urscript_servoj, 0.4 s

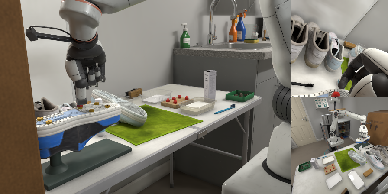R joints -47 14 94 -65 84 69, 552 321 863, 2 -3 -100, 84 -55 4, 10, tips 24 44 155, 25 88 157, 9 63 95, -14 59 84, -32 59 76. Torso joints 282. Base. Camera -112 767 1072, 66 -71 -24, -74 -67 -3
servoj([-0.8129, 0.2428, 1.6342, -1.1426, 1.4607, 1.2049])
rq_move(237)
set_thumb([0.024, 0.044, 0.155])
set_index([0.025, 0.088, 0.157])
set_middle([0.009, 0.063, 0.095])
set_ring([-0.014, 0.059, 0.084])
set_little([-0.032, 0.059, 0.076])
set_torso([0.282])
set_base([0.000, 0.000, 0.0000])

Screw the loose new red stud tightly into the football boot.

servoj([-0.6774, 0.0447, 1.8743, -0.7665, 0.8175, 0.6849])
rq_move(238)
set_thumb([0.024, 0.045, 0.154])
set_index([0.025, 0.089, 0.156])
set_middle([0.008, 0.062, 0.104])
set_ring([-0.014, 0.058, 0.093])
set_little([-0.031, 0.057, 0.084])
set_base([0.000, 0.000, 0.0003])
